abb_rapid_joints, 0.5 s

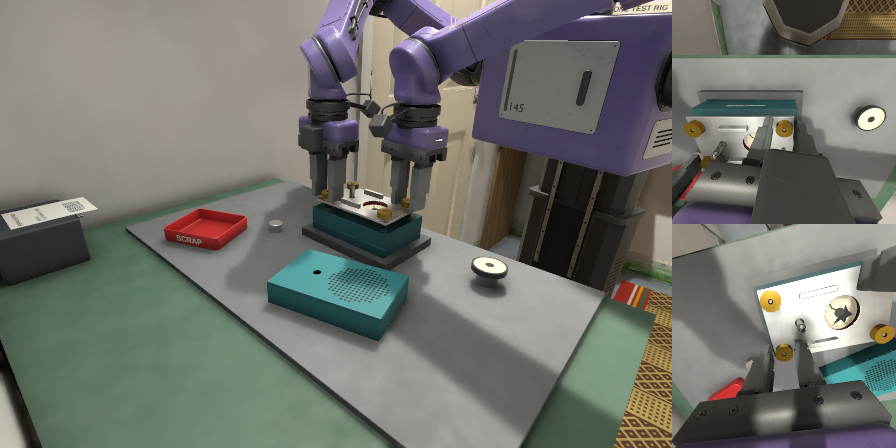R joints 124 18 44 88 -31 -74 54, 549 -105 95, 0 0 -100, -24 97 0, 31. L joints 120 12 60 99 -40 -77 -81, 452 -7 94, 0 0 -100, -9 100 0, 31. Torso joints 722. Base. Camera 866 448 325, -47 -78 -42, -86 51 2
T_ROB_R: MoveAbsJ [124.5,17.5,44.2,87.7,-30.8,-74.3,53.8], vmax, fine, tool0;
T_ROB_R: g_MoveTo 30.6;
T_ROB_L: MoveAbsJ [120.4,12.1,59.7,99.0,-39.8,-77.0,-80.9], vmax, fine, tool0;
T_ROB_L: g_MoveTo 31.3;
Set_torso [722.3];
Set_base [0.0,0.0,0.0];

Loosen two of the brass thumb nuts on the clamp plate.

T_ROB_R: MoveAbsJ [122.9,18.7,46.5,87.4,-32.5,-76.1,43.9], vmax, fine, tool0;
T_ROB_R: g_MoveTo 12.6;
T_ROB_L: MoveAbsJ [122.7,10.9,57.4,99.0,-37.7,-74.7,-71.7], vmax, fine, tool0;
T_ROB_L: g_MoveTo 13.3;
